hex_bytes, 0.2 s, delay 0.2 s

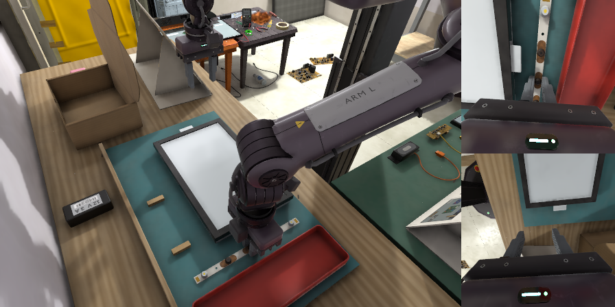R -71 428 705, 0 100 0, -85 0 -53, 54. L 51 568 293, 0 100 0, 53 0 -85, 14. Base. Camera 593, 1 71 70, 100 -2 0

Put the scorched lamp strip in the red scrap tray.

80080080080080080081A80187E6DF800800800FFF800800800
